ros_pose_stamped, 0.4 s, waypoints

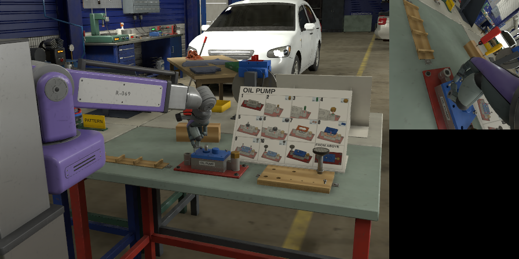R 593 -192 85, 4 -5 -100, 81 58 0, 0, tips 17 37 104, 19 56 104, 7 33 77, -8 29 69, -17 30 62. Base. Camera -799 -708 563, 90 34 -27, 34 -94 -3
pose: {position: {x: 0.5934, y: -0.1922, z: 0.0847}, orientation: {x: 0.458, y: 0.889, z: -0.013, w: 0.028}}
gripper: {position: 0.0000}
thumb: {thumb_x: 0.0175, thumb_y: 0.0375, thumb_z: 0.1042}
index: {index_x: 0.0192, index_y: 0.0557, index_z: 0.1035}
middle: {middle_x: 0.0067, middle_y: 0.0329, middle_z: 0.0771}
ring: {ring_x: -0.0078, ring_y: 0.0294, ring_z: 0.0694}
little: {little_x: -0.0171, little_y: 0.0304, little_z: 0.0619}
base: {forward: 0.0000, left: 0.0000, turn_left: 0.000}

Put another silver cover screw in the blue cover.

pose: {position: {x: 0.5921, y: -0.1948, z: 0.0815}, orientation: {x: 0.457, y: 0.889, z: -0.025, w: 0.017}}
gripper: {position: 0.0001}
thumb: {thumb_x: 0.0174, thumb_y: 0.0394, thumb_z: 0.1023}
index: {index_x: 0.0195, index_y: 0.0525, index_z: 0.1015}
middle: {middle_x: 0.0067, middle_y: 0.0335, middle_z: 0.0776}
ring: {ring_x: -0.0088, ring_y: 0.0294, ring_z: 0.0693}
little: {little_x: -0.0162, little_y: 0.0307, little_z: 0.0630}
base: {forward: 0.0000, left: -0.0002, turn_left: 0.000}
